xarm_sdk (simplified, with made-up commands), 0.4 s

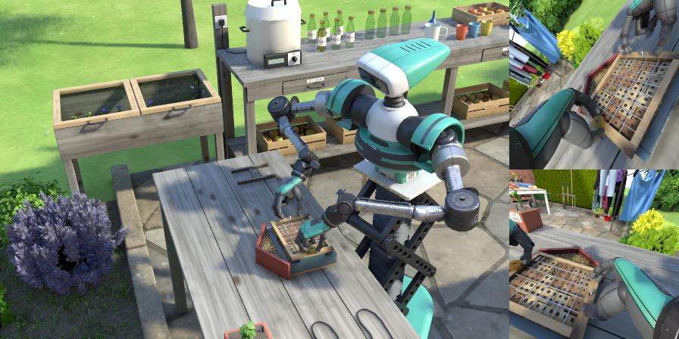R 424 -91 97, 21 46 -86, 95 -30 8, 52, tips 16 13 124, 24 80 125, 6 80 125, -10 40 66, -21 39 60. L 486 102 100, 1 -1 -100, -70 71 -1, 26, tips 15 -24 124, 24 -66 125, 6 -64 125, -11 -43 56, -22 -42 51. Base. Camera 1414 1174 1263, -48 -71 -52, -82 57 -4
right.set_servo_cartesian([423.7, -90.6, 97.1, 174.8, -30.0, 75.2])
right.set_gripper_position(458)
right.move_thumb(15.6, 13.5, 124.5)
right.move_index(23.6, 79.9, 125.1)
right.move_middle(6.4, 80.4, 124.8)
right.move_ring(-9.7, 40.1, 66.1)
right.move_little(-21.3, 39.4, 59.6)
left.set_servo_cartesian([485.6, 102.2, 100.3, -179.3, -0.2, -135.4])
left.set_gripper_position(232)
left.move_thumb(15.4, -24.0, 124.2)
left.move_index(24.1, -66.0, 125.2)
left.move_middle(5.6, -64.4, 124.7)
left.move_ring(-10.6, -42.7, 55.7)
left.move_little(-22.1, -41.5, 50.9)
base.move(0.0, 0.0, 0.0)

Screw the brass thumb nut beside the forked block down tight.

right.set_servo_cartesian([424.1, -91.0, 90.5, 174.4, -29.5, 75.3])
right.set_gripper_position(475)
right.move_thumb(9.5, 11.4, 124.4)
right.move_index(23.5, 79.6, 125.6)
right.move_middle(6.3, 80.4, 125.6)
right.move_ring(-9.8, 40.9, 65.8)
right.move_little(-21.0, 39.3, 60.2)
left.set_servo_cartesian([486.2, 102.3, 99.3, -179.3, -0.2, -135.4])
left.set_gripper_position(299)
left.move_thumb(15.1, -22.5, 124.2)
left.move_index(24.2, -70.8, 125.2)
left.move_middle(5.7, -70.0, 124.7)
left.move_ring(-10.5, -40.6, 61.4)
left.move_little(-21.3, -39.5, 55.8)
base.move(0.0, 0.1, 0.0)
